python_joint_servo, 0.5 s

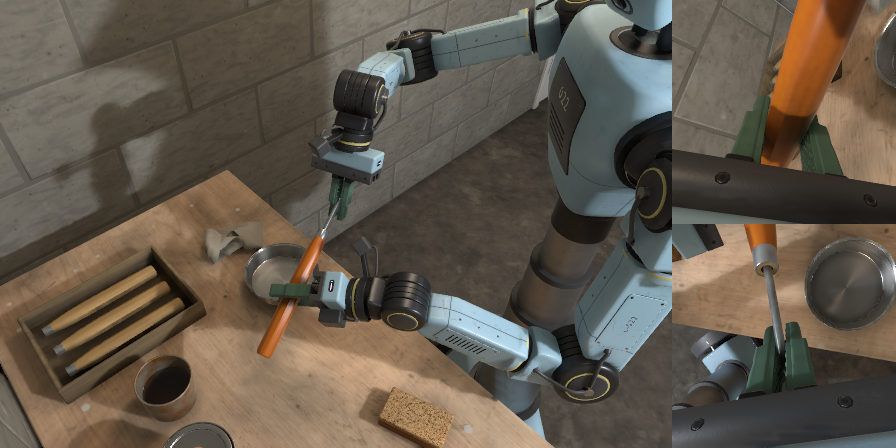R joints 69 12 -68 94 -113 85 8, 459 62 215, 15 35 -92, 92 -40 -1, 6. L joints 3 9 -4 113 -164 39 -75, 543 210 164, 95 -20 -24, -30 -30 -91, 26. Torso joints 415. Camera 423 739 873, 4 -70 -71, -100 -5 0
right.servo_j([1.197, 0.213, -1.184, 1.637, -1.980, 1.487, 0.134])
right.gripper.move(0.006)
left.servo_j([0.050, 0.152, -0.071, 1.971, -2.861, 0.683, -1.313])
left.gripper.move(0.026)
torso.move(0.415)

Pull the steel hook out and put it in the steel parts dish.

right.servo_j([1.197, 0.264, -1.168, 1.708, -1.960, 1.508, 0.151])
right.gripper.move(0.000)
left.servo_j([0.050, 0.152, -0.071, 1.972, -2.861, 0.684, -1.312])
left.gripper.move(0.000)
